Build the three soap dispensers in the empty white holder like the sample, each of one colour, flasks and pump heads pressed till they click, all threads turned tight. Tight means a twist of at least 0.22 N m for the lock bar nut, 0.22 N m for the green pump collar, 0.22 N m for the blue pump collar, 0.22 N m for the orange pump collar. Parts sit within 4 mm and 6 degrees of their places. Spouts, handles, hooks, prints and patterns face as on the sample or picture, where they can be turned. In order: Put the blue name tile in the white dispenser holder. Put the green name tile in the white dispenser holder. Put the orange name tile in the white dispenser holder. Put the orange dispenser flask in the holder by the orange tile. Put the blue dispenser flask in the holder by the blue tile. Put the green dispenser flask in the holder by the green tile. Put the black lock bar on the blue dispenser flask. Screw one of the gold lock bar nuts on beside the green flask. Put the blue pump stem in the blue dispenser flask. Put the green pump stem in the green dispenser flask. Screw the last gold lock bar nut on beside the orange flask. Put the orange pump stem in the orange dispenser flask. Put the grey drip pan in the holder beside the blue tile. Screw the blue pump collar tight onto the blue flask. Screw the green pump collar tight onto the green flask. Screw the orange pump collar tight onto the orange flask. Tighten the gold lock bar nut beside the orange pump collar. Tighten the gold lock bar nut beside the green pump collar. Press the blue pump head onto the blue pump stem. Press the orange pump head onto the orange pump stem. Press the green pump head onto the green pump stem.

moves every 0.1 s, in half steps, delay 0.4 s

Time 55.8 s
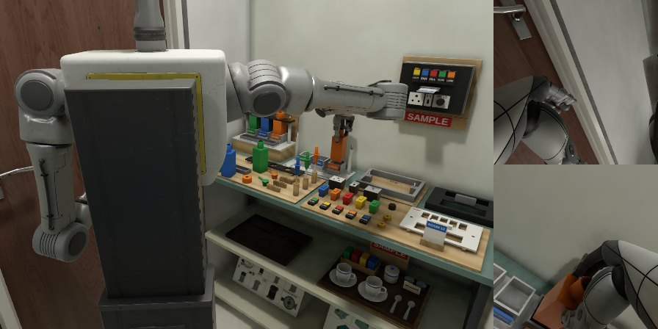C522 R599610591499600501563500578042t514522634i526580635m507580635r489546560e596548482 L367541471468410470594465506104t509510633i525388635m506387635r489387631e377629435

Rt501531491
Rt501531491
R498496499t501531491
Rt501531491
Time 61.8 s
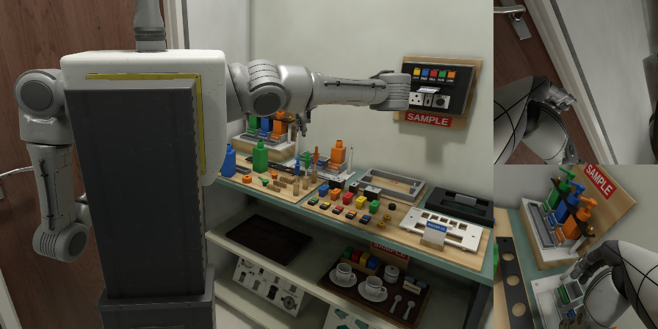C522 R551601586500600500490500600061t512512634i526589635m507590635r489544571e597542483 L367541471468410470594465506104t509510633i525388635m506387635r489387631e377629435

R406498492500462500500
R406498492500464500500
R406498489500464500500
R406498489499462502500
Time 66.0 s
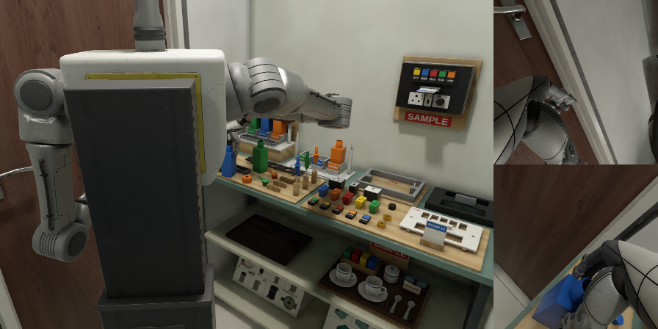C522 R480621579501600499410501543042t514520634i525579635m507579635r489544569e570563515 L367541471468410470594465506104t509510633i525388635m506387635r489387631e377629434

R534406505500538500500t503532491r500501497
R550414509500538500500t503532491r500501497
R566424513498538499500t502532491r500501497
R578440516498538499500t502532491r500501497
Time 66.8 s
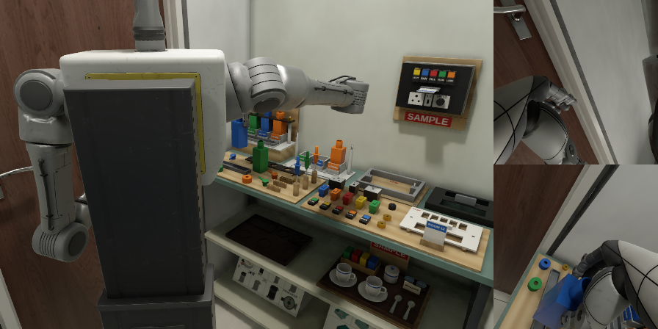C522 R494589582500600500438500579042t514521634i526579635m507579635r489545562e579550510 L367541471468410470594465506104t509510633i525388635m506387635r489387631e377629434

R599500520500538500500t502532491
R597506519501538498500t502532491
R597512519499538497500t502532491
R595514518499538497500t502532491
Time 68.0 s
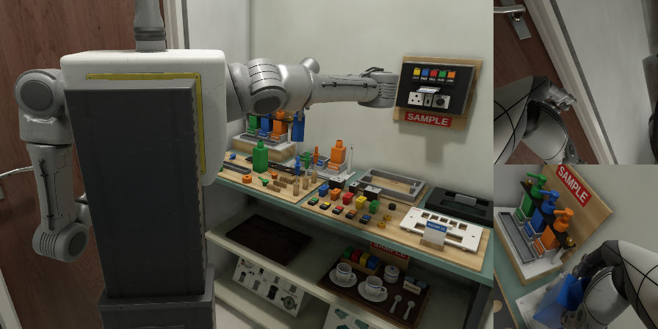C522 R558590597499600499520501598042t514521634i526579635m507579635r489546560e593541492 L367541471468410470594465506104t509510633i525388635m506387635r489387631e377629435

R558564511501536498500t502532491
R534560505499528497500t502532491
R511546501499518497500t502532491
R498522499501510498500t502532491
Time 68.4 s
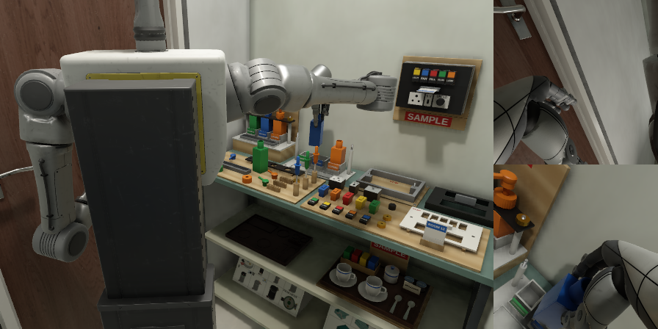C522 R578597601499600500547501588042t514521634i526579635m507579635r489546560e592544492 L367541471468410470594465506104t509510633i525388635m506387635r489387631e377629435

R496504498t502532491
Rt502532491
Rt502532491
R496498498t502532491
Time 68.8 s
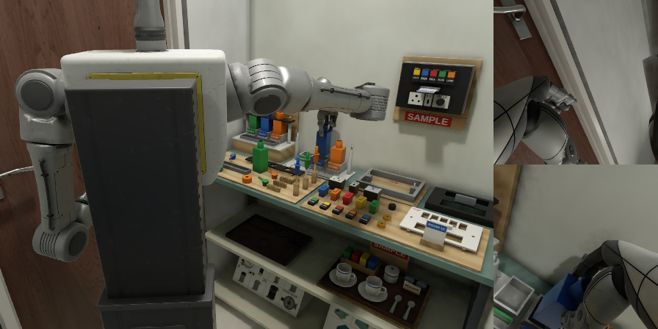C522 R585609603499600499563501578042t514521634i526579635m507579635r489546560e589552495 L367541471468410470594465506104t509510633i525388635m506387635r489387631e377629434

Rt502532491
Rt502532491
R496496498t502532491
Rt501532491
R496496498t501532491
Rt501532491
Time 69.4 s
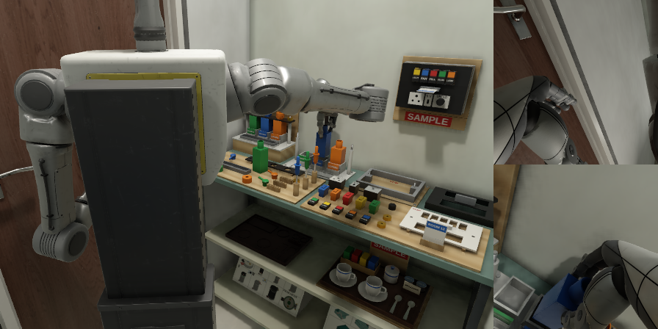C522 R584610603500600500563501578042t514521634i526579635m507579635r489546560e589553495 L367541471468410470594465506104t509510633i525388635m506387635r489387631e377629434

Rt501532491
R499498497t501532491
R499500497501502503500t501532491
R499506497t501532491
R499514497t501532491
R499520497t501532491
R499520497t501532491
R499514497t501532491
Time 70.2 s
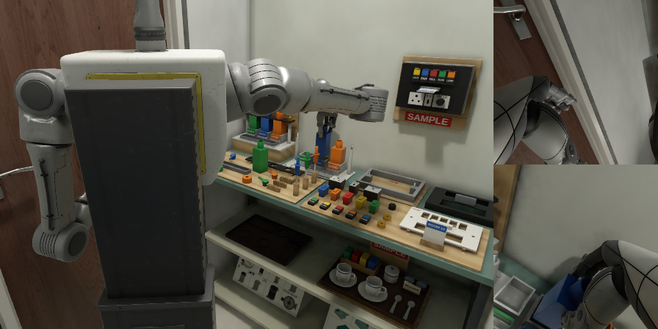C522 R584610603498600500564501577042t514521634i526579635m507579635r489546560e589553495 L367541471468410470594465506104t509510633i525388635m506387635r489387631e377629434

Rt501532491
R496498498t501532491
Rt501532491
Rt501532491
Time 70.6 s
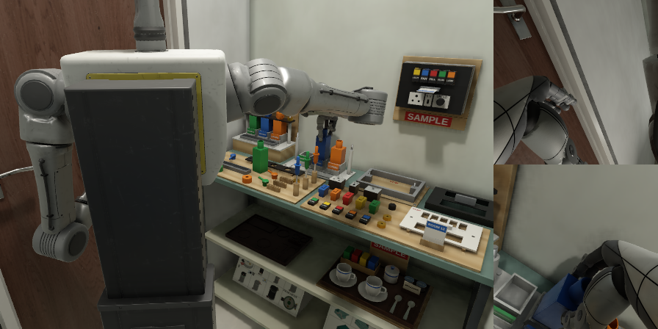C522 R585614603498600500564501577042t514521634i526579635m507579635r489546560e588555495 L367541471468410470594465506104t509510633i525388635m506387635r489387631e377629434

R499504497t504546482i497476493m499477491r500500501
R499516497t506554475i497471491m499472489
R499528497t506556473i497469489m499470487
R499532497t506556473
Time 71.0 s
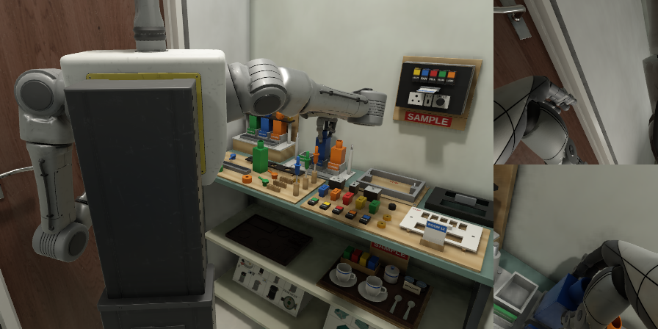C522 R584615603498600500564501577042t514521634i526579635m507579635r489546560e588556495 L367541471468410470594465506104t509510633i525388635m506387635r489387631e377629434

R496530498t506555473r500500499
R496524498t506556473i495469490
R496520498t506556473e494508506
R496526498t507556473
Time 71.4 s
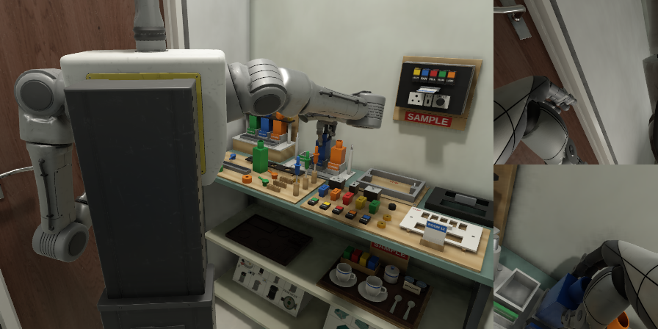C522 R585620603498600500564501577041t514522634i527578635m509579635r489546561e587558495 L367541471468410470594465506104t509510633i525388635m506387635r489387631e377629434

R498534499t507556473
R498542499t508556473
Rt508556473
R496528498t508556473
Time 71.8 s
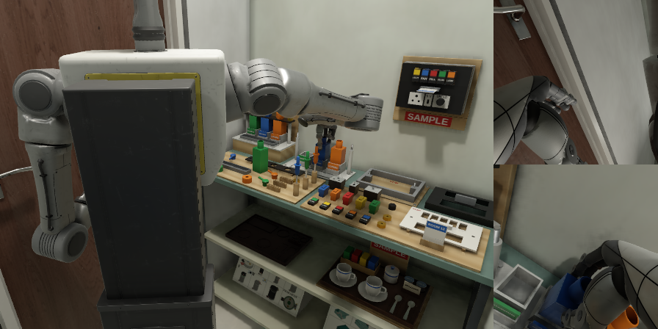C522 R584623603499600500564501577041t514522634i528578635m509579635r489546560e586560496 L367541470468410469593465506104t509510633i525388635m506387635r489387631e377629435

R496516498t508556473
R496506498t508556473
R496502498t508556473
Rt508556473
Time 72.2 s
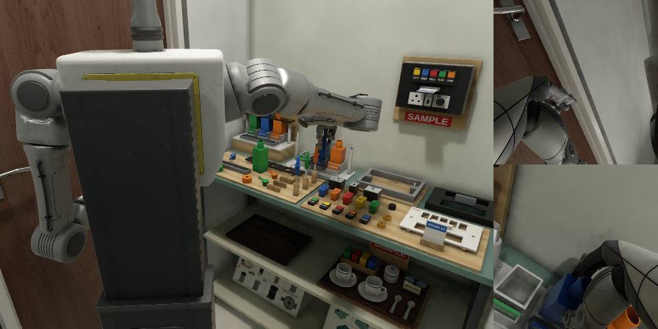C522 R585623603499600501564500577041t514521634i528578635m509579635r489546560e586561496 L367541470468410469593465506104t509510633i525388635m506387635r489387631e377629435

R495502497t508557473
Rt508557473
Rt508556473
Rt503532491i497484496m498484495
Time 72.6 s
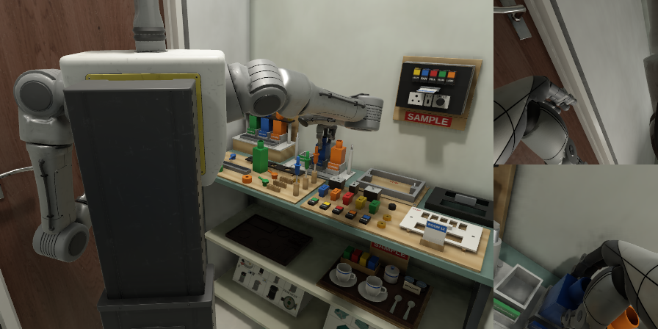C522 R585623603498600500564501577041t514521634i528577635m509578635r489546560e586560496 L367541471468410470594465506104t509510633i525388635m506387635r489387631e377629435

Rt500501500i500499500m500499500
Rt500499500i500501500m500501500
R496502498
Rt500500499i500501500
R496498498m500501500
Rt499497500i500504500m500504500r500500501
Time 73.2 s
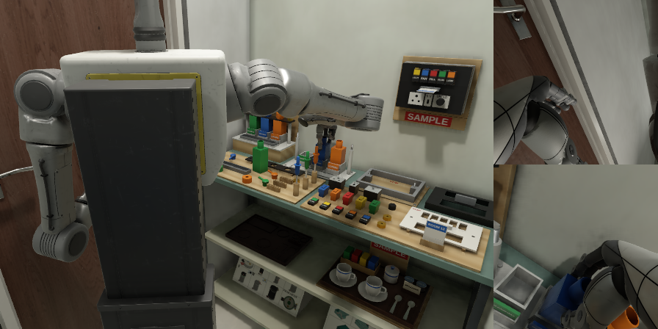C522 R585623603498600500564501577043t513519634i528579636m509580635r489546560e587560496 L367541471468410470594465506104t509510633i525388635m506387635r489387631e377629435

Rt499494500i499508500m499509500r500498505
Rt499493500i498511499m498511499r500497507
Rt499496500i498507500m498507500r500497507
Ri499502500m499502500r500499506
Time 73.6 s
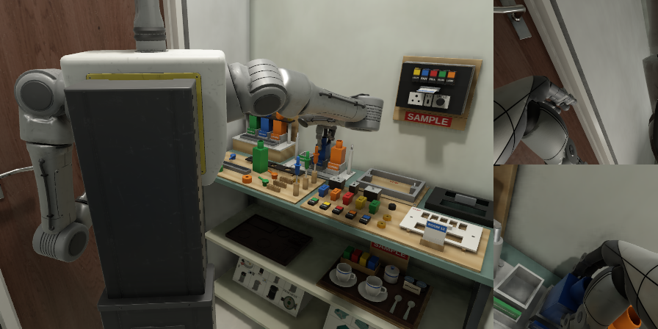C522 R584624603498600500564501577047t513518633i528581636m509582635r489546560e586560496 L367540471468410470594465506104t509510633i525388635m506387635r489387631e377629435

Rt500501500i500498500m500498500r500500504
Ri500498500m500497500r500501503
hold
Rr500500501
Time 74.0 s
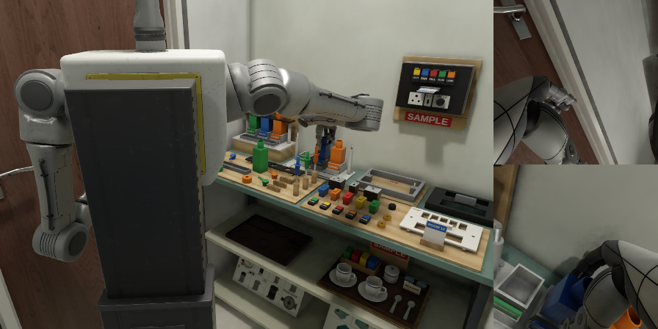C522 R584624603498600500564501577063t512512634i526591635m507592635r489543567e586560496 L367540471468410470594465506104t509510633i525388635m506387635r489387631e377629435

R499496497
hold
R497494496
R496486498
R498470499
R496450498t500499500i500501500m500501500
R489436496500502500500
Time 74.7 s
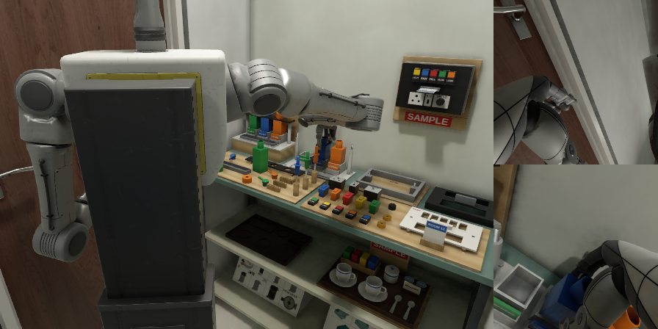C522 R584624603498600500564501577060t512513634i526589635m507589635r489543571e587560496 L367541471468410470594465506104t509510633i525388635m506387635r489387631e377629435

R470430493
R445430488498504499500e501472510
R419442485498506499500e495480518
R400458482500506500500
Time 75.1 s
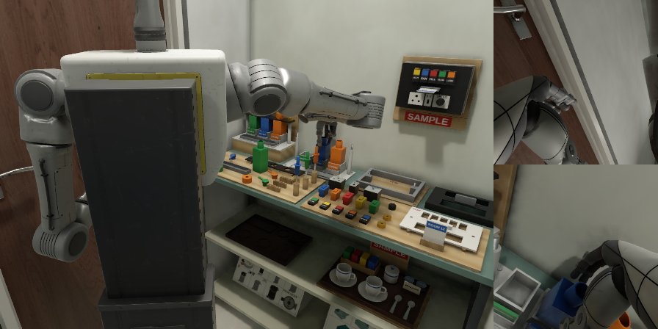C522 R584618603498600500564501577060t512513634i526589635m507589635r489543571e588557495 L367541471468410470594465506104t509510633i525388635m506387635r489387631e377629435

R392474480500504500500
R388486479498504499500
R385494480498506499500
R384500479498506499500e459528546
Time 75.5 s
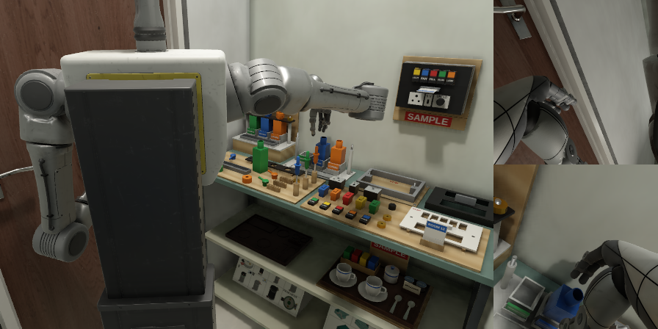C522 R571603600499600500567500575061t512512634i526590635m507590635r489543571e588552498 L367541471468410470594465506104t509510633i525388635m506387635r489387631e377629435

R384500479498504499500e455526548
R386502479500504500500e450526550
R388504479500506500500
R392510480
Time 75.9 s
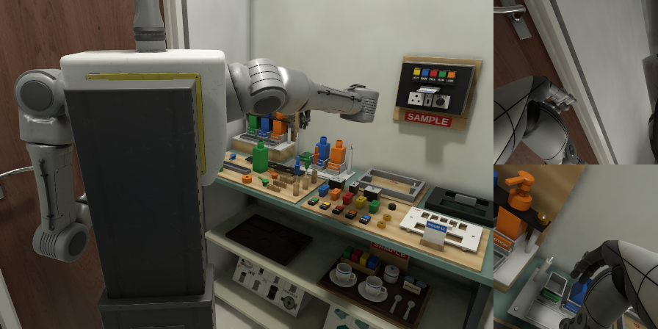C522 R551601596500600501569500572061t512512634i526590635m507590635r489543571e583556503 L367541471468410470594465506104t509510633i525388635m506387635r489387631e377629435

R413520484497504501500
R445528488
R474524493500502500500
R491510495
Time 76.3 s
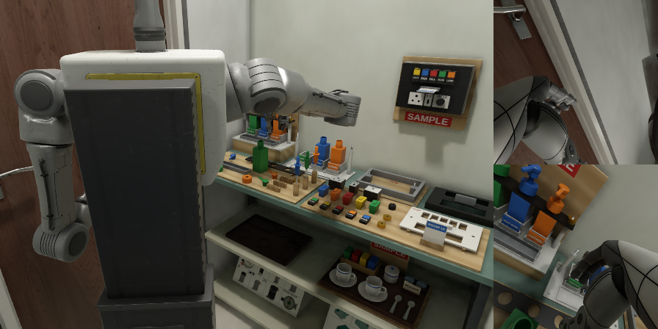C522 R524601592500600501572499569061t512512634i526590635m507590635r489543571e570564515 L367541471468410470593465506104t509510633i525388635m506387635r489387631e377629435

hold
hold
hold
hold
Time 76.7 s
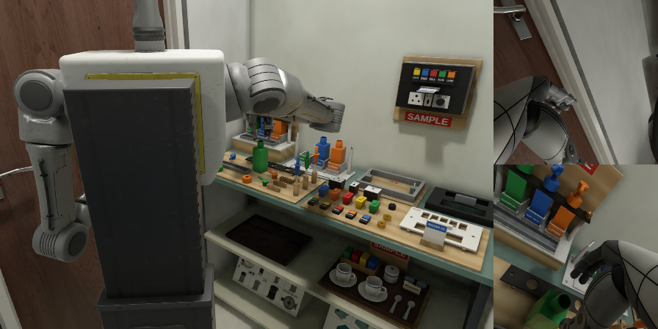C522 R514606590500600500574500568061t512512634i526590635m507590635r489543571e565568517 L367541471468410470593465506104t509510633i525388635m506387635r489387631e377629435

hold
R501498498
hold
R501498498
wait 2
R499510497
R499522497
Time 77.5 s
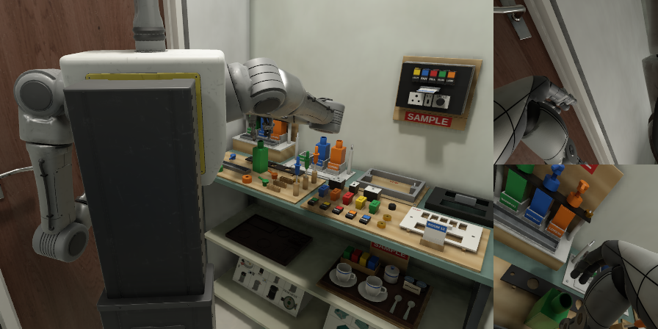C522 R514607590500600500574500568061t512512634i526590635m507590635r489543571e565568517 L367541471468410470594465506104t509510633i525388635m506387635r489387631e377629435

R499532497e497510496
R499538497e497510496
R499542497500500500500
R499542497t500503500i500498500m500498500
R498536499t501506500i500495500m500495500
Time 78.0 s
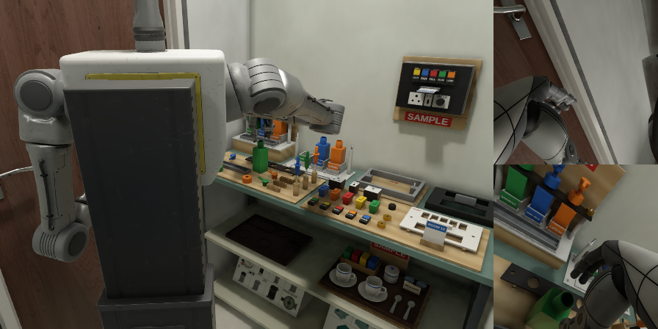C522 R514609590500600500574500568061t512512634i526590635m507590635r489543571e564569517 L367541471468410470594465506104t509510633i525388635m506387635r489387631e377629435

R499530497
R499518497t501505500i500495500m500495500
Ri500495500m500495500
Rt500503500i500495500m500495500
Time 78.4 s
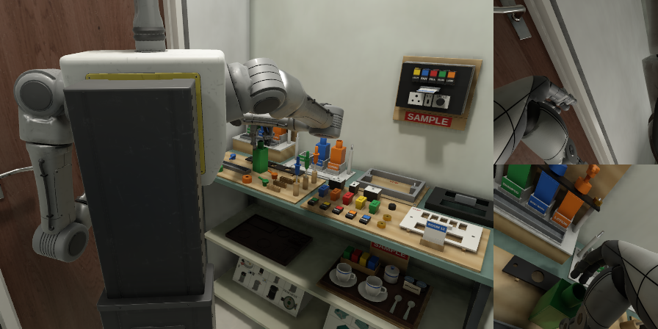C522 R514618590500600500574500568061t512512634i526589635m507590635r489543571e564572515 L367541471468410470594465506104t509510633i525388635m506387635r489387631e377629435

Rt500503501i500495500m500495500
Rt500499500i500498500m500495500
Rt500506499i499497499m500498499
R499494497t501519497i499492499m499493498r500500497
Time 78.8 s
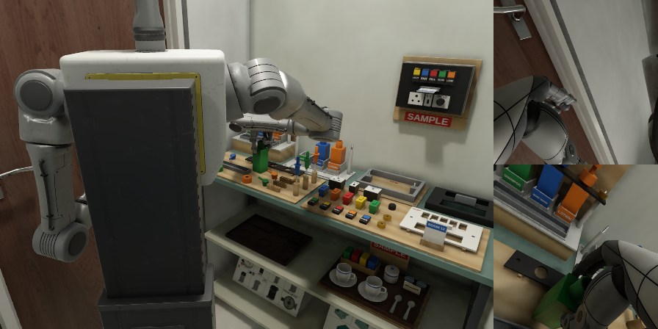C522 R514623590500600500574500568048t513519634i526583635m507583635r489543571e563574514 L367541471468410470594465506104t509510633i525388635m506387635r489387631e377629435

R501478498t503531493i498487497m499489496
R503456499500498500500t503531492i499485497m499487496r500500497
R510432503t503532491i498482496m500484495r500500497
R523414508500496500500t502531491r500500497e522450510
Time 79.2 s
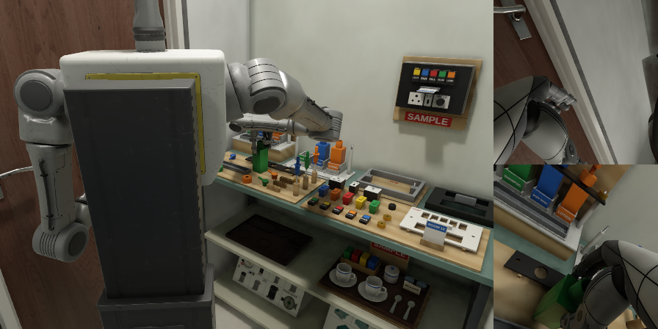C522 R514623590500600500574500568046t513518634i526580635m507579635r489543571e563574514 L367541471468410470594465506104t509510633i525388635m506387635r489387631e377629435

R543412517500494500500t502531491r500500497
R563418526500494500500t502531491r500501497
R577436531500496500500t502531491r500501497
R585450536500496500500t502531491r500501497
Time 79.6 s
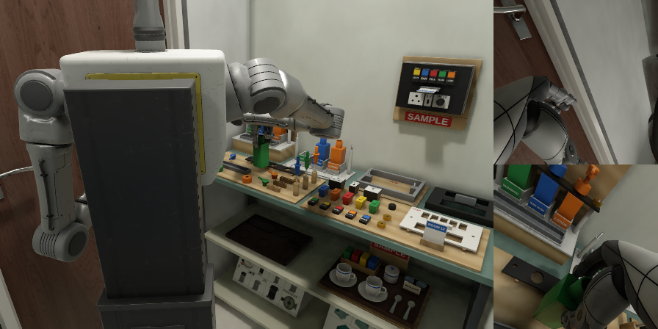C522 R516612590500600500573500568042t514521634i526580635m507580635r489543567e566568516 L367541471468410470594465506104t509510633i525388635m506387635r489387631e377629435

R592464537500496500500t502531491r500501497e531462481
R593474538500494500500t502531491e528464481
R595484539501494498500t502531491r500501499e523472483
R597494540503496499500t502531491r500502499e517482486
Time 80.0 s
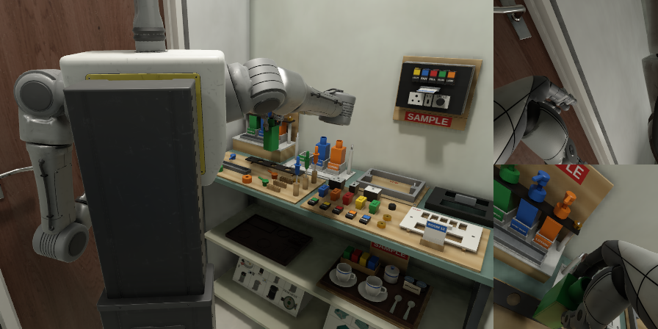C522 R528598596500600500570500571042t514521634i526579635m507580635r489544564e572559514 L367541471468410470594465506104t509510633i525388635m506387635r489387631e377629435

R593512538503496499500t502531491
R585530536503496499500t502531491
R567554528501496498500t502531491
R545570518501496498500t502531491
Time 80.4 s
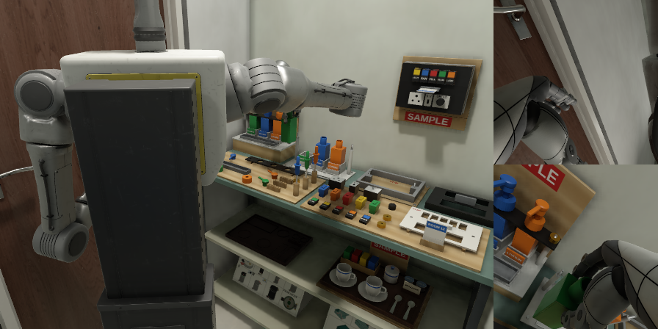C522 R548593605500600499567501574042t514521634i526579635m507580635r489545561e579552510 L367541471468410470594465506104t509510633i525388635m506387635r489387631e377629435

R521566507503496499500t502531491
R507548499t502531491i499483496
R500526496t502531491
R496506498501500498500t502531491
